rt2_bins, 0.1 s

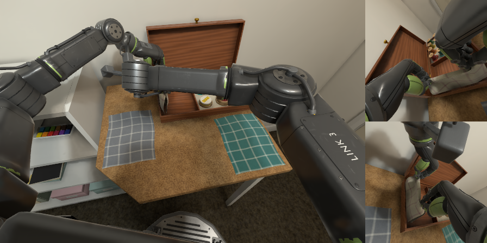R 528 156 132, 24 -3 -97, 96 -13 24, 0, tips 16 43 122, 22 51 126, 3 47 125, -13 47 121, -27 49 109. L 639 199 129, 19 -4 -98, -52 84 -14, 0, tips 19 -44 122, 20 -57 126, 6 -48 126, -13 -47 122, -28 -49 110. Base. Head 9 52. Camera 98 14 514, 61 9 -79, 15 -99 0

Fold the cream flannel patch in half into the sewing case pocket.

0 129 127 127 128 128 128 255 128 128 128 128 128 128 128 128 128 128 128 128 128 128 128 129 127 127 128 128 128 255 128 128 128 128 128 128 128 128 128 128 128 128 128 128 128 128 128 128 128 128
